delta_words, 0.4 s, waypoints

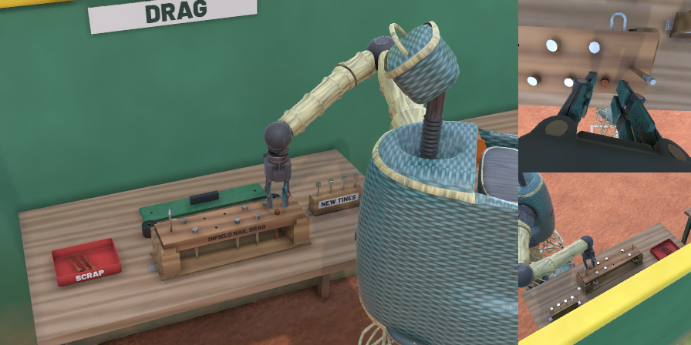R 54 1172 1816, 0 100 0, 99 0 12, 36. Camera 2116, 0 51 86, 100 0 0

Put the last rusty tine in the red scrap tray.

R left 1 down 36 tipaway 0
